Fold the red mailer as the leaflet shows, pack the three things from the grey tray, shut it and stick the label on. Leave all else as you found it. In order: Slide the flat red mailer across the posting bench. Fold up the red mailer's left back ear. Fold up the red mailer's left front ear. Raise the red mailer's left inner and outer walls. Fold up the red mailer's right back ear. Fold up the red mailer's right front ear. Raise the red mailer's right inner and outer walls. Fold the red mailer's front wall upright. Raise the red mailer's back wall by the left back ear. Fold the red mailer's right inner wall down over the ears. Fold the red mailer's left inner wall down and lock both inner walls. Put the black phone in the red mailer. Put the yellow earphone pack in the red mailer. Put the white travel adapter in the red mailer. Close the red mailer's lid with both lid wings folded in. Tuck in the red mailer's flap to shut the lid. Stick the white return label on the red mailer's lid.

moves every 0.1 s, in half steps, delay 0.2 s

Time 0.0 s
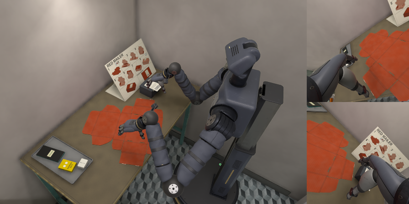C547 R515754518500600500407500537096t515488623i521606624m504606625r487607622l472604602e584770515 L483748425500600500593500462096t515512623i521394624m504394625r487393622l472396602e532742352

hold
R502500500503494506500e514506512
R506500497506486517500e537514533
R510502497507482523500e553520548
R512502496507482525500e559518551
R512502496505482526500e563514552
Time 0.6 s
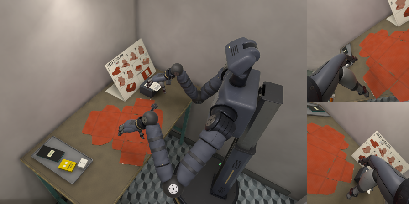C547 R515754517492600503405491531096t515488623i521606624m504606625r487607622l472604602e587771519 L483748425500600500593500462096t515512623i521394624m504394625r487393622l472396602e532742352

R509502493505480526500e568510554
R504500481506482527500e563508536
R497500462504482528500e554512509
R490500441502482528500
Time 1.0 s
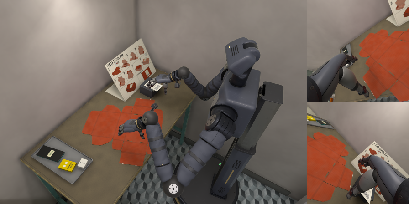C547 R517754516472596505406471516096t515488623i521606624m504606625r487607622l472604602e601774530 L483748425500600500593500462096t515512623i521394624m504394625r487393622l472396602e532742352

R482502426502484528500
R479502420502484528500
R484502421500484528500e526510484
R491502431498484529500e532506496
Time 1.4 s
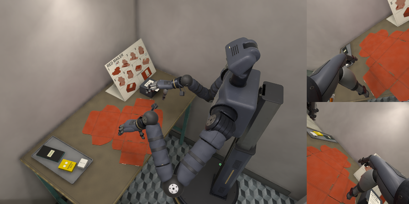C547 R513754502451587502413451503096t515488623i521606624m504606625r487607622l472604602e610777529 L483748425500600500593500462096t515512623i521394624m504394625r487393622l472396602e532742352

R501504443498484529500
R511502448498482529500
R520502449498482529500
R526504452496482529500
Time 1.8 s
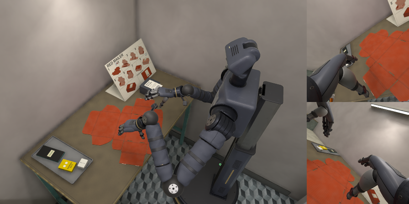C547 R511754487434575494425434494096t515488623i521606624m504606625r487607622l472604602e618779526 L483748425500600500593500462096t515512623i521394624m504394625r487393622l472396602e532742352

R532504455494482529500
R526502468495488521500
R512500486
hold
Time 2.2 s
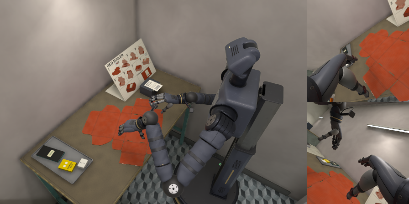C547 R517754477421559483442419487096t515488623i521606624m504606625r487607622l472604602e631780524 L483748425500600500593500462096t515512623i521394624m504394625r487393622l472396602e532742352

hold
hold
hold
hold
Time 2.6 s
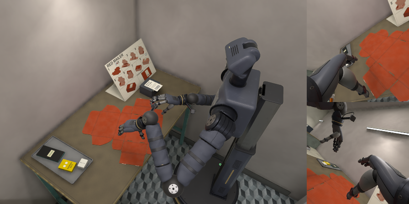C547 R517754476420558482444418488096t515488623i521606624m504606625r487607622l472604602e634780523 L483748425500600500593500462096t515512623i521394624m504394625r487393622l472396602e532742352

B500500495
B500500487
B500500477
B500500468
L501500504 B500500460
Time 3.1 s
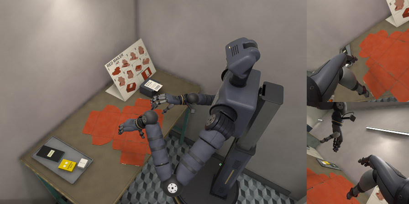C547 R518754477420558483444418488096t515488623i521606624m504606625r487607622l472604602e635780522 L483748427500600500592500461096t515512623i521394624m504394625r487393622l472396602e531742354

R500500502 B500500454
B500500447
B500500440
R503500501 L501498502 B500500435
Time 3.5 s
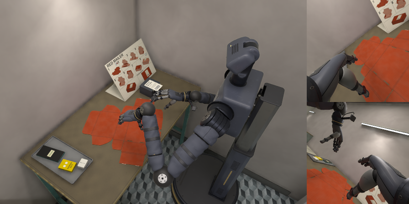C547 R522754489419558493443418495096t515488623i521606624m504606625r487607622l472604602e643780520 L482748444500600500587500450096t515512623i521394624m504394625r487393622l472396602e520742365

B500500430
R501500502 B500500426
B500500423
B500500421
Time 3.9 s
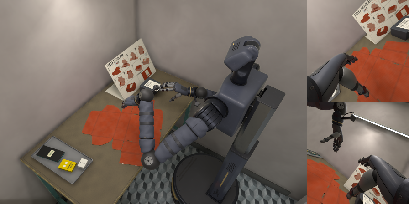C547 R533754508419558509443418507096t515488623i521606624m504606625r487607622l472604602e658780515 L484748472500600500575500434096t515512623i521394624m504394625r487393622l472396602e506742387

L501500502 B500500420
B500500420
B500500420
B500500422
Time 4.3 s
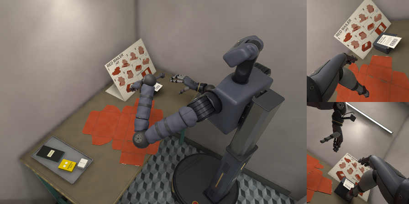C547 R550754528423558528446418520096t515488623i521606624m504606625r487607622l472604602e673780504 L494748504500600500557500418096t515512623i521394624m504394625r487393622l472396602e495742417

B500500425
B500500428
B500500433
L499500497 B500500439
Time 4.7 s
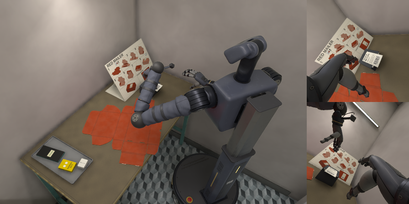C547 R571754542432558546452418533096t515488623i521606624m504606625r487607622l472604602e685779490 L511748533500600500536500407096t515512623i521394624m504394625r487393622l472396602e491742448

B500500445
B500500451
R498500499 B500500458
B500500467
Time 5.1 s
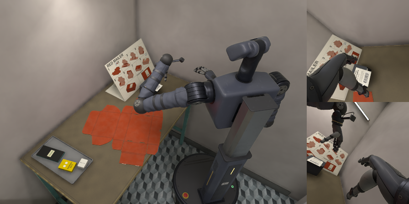C547 R591754550442558558460418541096t515488623i521606624m504606625r487607622l472604602e692779476 L530748552500600500517500401096t515512623i521394624m504394625r487393622l472396602e494742472

B500500475
L498500499 B500500484
R498500499 L497500497 B500500492
B495500498
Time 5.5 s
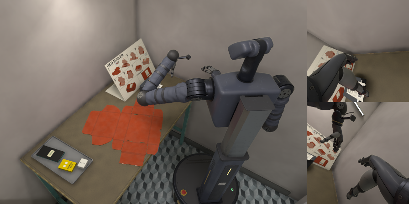C547 R602754553449558564464418545096t515488623i521606624m504606625r487607622l472604602e694780469 L542748561500600500506500400096t515512623i521394624m504394625r487393622l472396602e497742486

B483500501
B468500501
B456500500
R502494488 B447500500
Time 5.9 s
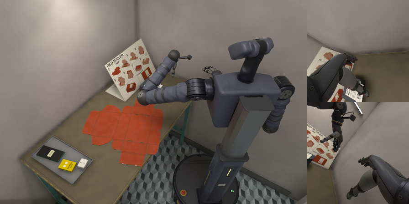C547 R603755551450558564465419546096t515488623i521606624m504606625r487607622l472604602e695780464 L543749560500600499505499400096t515512623i521394624m504394625r487393622l472396602e498742484

L501496496 B443500500
B444500500
B450500500
B459500500
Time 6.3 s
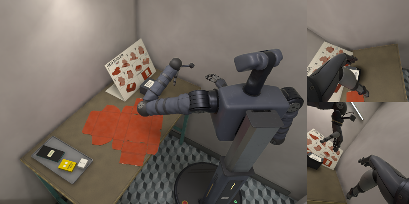C547 R604754527450558565465418546096t515488623i521606624m504606625r487607622l472604602e696780442 L544748537500600500505500400096t515512623i521394624m504394625r487393622l472396602e499742462

B471500500
B486500500
B497500503
B501500511
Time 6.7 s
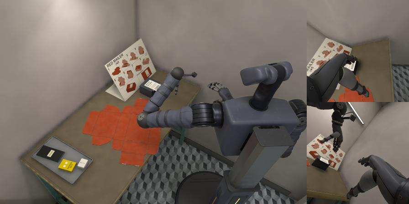C547 R605754508450557565465418545096t515488623i521606624m504606625r487607622l472604602e697780424 L545747518500600500505500400096t515512623i521394624m504394625r487393622l472396602e500742443

R499502504500498500500 B501500521
L497498495 B500500531
B500500541
B500500549
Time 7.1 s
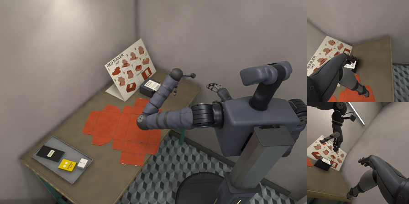C547 R602754508448558563463418544096t515488623i521606624m504606625r487607622l472604602e697780426 L542748516500600500508500400096t515512623i521394624m504394625r487393622l472396602e499742439

R497500501 B500500556
B500500562
L499500497 B500500568
B500500572
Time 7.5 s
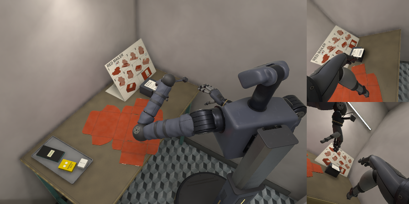C547 R587754503439557555457418538096t515488623i521606624m504606625r487607622l472604602e692780436 L526748502500600500523500403096t515512623i521394624m504394625r487393622l472396602e495742420

L499498497 B500500576
R500500500 B500500578
B500500579
B500500578
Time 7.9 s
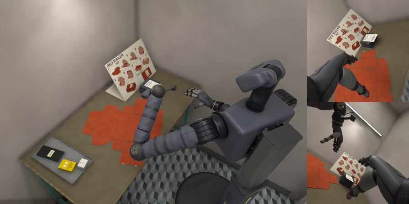C547 R565754493428557540450418528096t515488623i521606624m504606625r487607622l472604602e683780450 L506748478500600500543500410096t515512623i521394624m504394625r487393622l472396602e494741391

B500500576
B500500573
B500500569
B500500564
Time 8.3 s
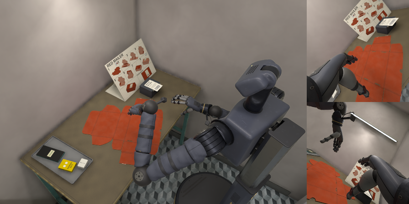C547 R545754476421557522445418515096t515488623i521606624m504606625r487607622l472604602e670780463 L492748448500600500564500423096t515512623i521394624m504394625r487393622l472396602e500741360

B500500557
B500500550
R501500502 L501500502 B500500542
B500500533
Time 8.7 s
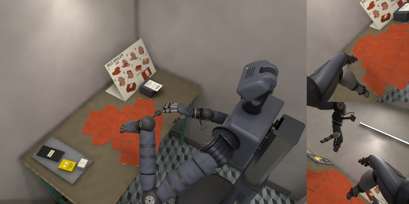C547 R532754459418557505443418504096t515488623i521606624m504606625r487607622l472604602e657780472 L485748421500600500578500437096t515512623i521394624m504394625r487393622l472396602e511741337

B500500523
R501500502 L501500502 B500500513
R501500504 L501500504
hold
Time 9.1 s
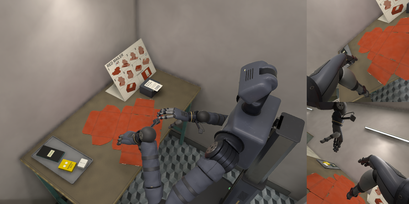C547 R527754449418557497443418498096t515488623i521606624m504606625r487607622l472604602e649780475 L484748406500600500584500446096t515512623i521394624m504394625r487393622l472396602e519741325

hold
hold
hold
R478510528501504497500t500505501i500495501m500494500r500494500l500496502 L480520517504504507500t500495501i500505501m500506500r500506500l500504502
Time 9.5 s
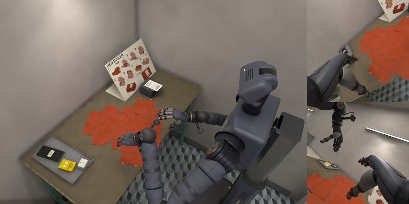C547 R526754449418557496443418497096t515488623i521606624m504606625r487607622l472604602e649779475 L484748405500600500584500447096t515512623i521394624m504394625r487393622l472396602e519742325

R456522560500508494500t500512501i500488501m500488500r500488500l500491505 L457540537509510516500t500489501i500512501m500512500r500512500l500509505
R443528577499510492500t500512501i500487501m500488500r500488500 L446552549512512517500t500488501i500513501m500512500r500512500
R438528583499512492500t500513500i500489500m500488500r500488500l501494503 L443556550514512519500t500487500i500511500m500512500r500512500l500506503
R438528583499512492500t500512500i500489500m500488500r500488500l501491503 L444560549515510520500t500488500i500511500m500512500r500512500l501509503
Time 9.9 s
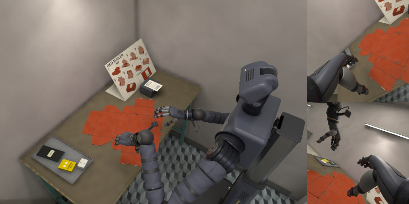C547 R520757458420560499440420499085t515497624i521596626m504598625r488598622l472598606e645779479 L478753411493600505581508443086t515504624i521404626m504403625r488402622l472402606e521744326

R440526580499510490500t500512500i500489500m500488500r500488500l501490502 L444560549517510520500t500488500i500511500m500512500r500512500l501510502
R440526580501510489500t500501500i500499500m500497500r500495500l500492501 L444560549517512520500t500498500i500501500m500503500r500505500
R438526583500510487500t500512500i500496500m500498500r500496500l500494500 L444560549517512520500t500488500i500504500m500502500r500505500l500506500
R436524582498510486500t500502500m500496500r500497500 L448558546516512518500t500498500m500504500
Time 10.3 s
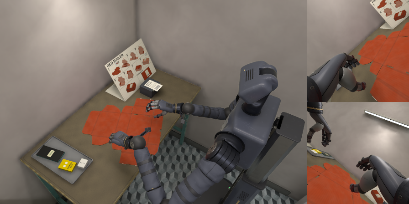C547 R506763476425565505435424505057t515511624i521582626m504583625r488583622l473586609e634777487 L465766422481597517574526438057t515489624i521418626m504417625r488417622l473414609e525752330

R436522582498510486500t500503500r500496500l500496500 L454548540514510517500t500497500r500504500l500504500
R435522580499508484500t500503500i500498500m500499500e436458550 L474526523510506511500t500497500i500502500m500501500
R433520580498508482500t501520497i500490499m500496499 L492508507t501480497i500510499m500504499
R434518582498508480500t500501500i500498500m500498500 Lt500499500i500502500m500502500
